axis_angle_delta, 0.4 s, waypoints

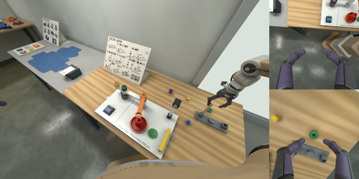R 314 -597 885, -1 0 -100, -46 -89 0, 51, tips 0 -34 146, 0 34 147. L 357 356 1189, 23 -19 -95, -64 -77 0, 50, tips 0 34 146, 0 -33 147. Base. Head -13 49. Camera 93 -18 1429, 64 -14 -75, -22 -98 0

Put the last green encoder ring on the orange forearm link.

right position: 0.0 0.3 -5.1; rotation: -0.13 -0.63 -0.77 0.6; gripper: 5.2; thumb: 0.0 0.0 0.0; index: 0.0 0.0 0.0
left position: 0.0 0.0 0.0; rotation: -1.00 0.07 -0.03 0.1; gripper: 5.0; thumb: 0.0 0.1 0.0; index: 0.0 0.0 0.0
base: 0.0 0.0 0.0
